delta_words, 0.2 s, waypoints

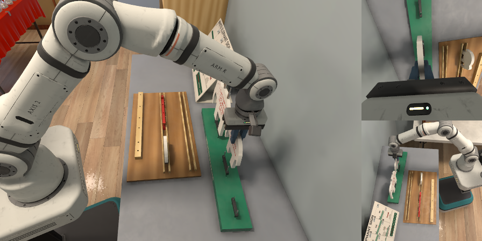R 194 523 409, 0 100 1, -100 0 -5, 11. Base. Camera 732, 2 73 68, 100 -3 0

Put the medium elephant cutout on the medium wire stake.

R left 8 down 3 away 1 close 11 B499500500
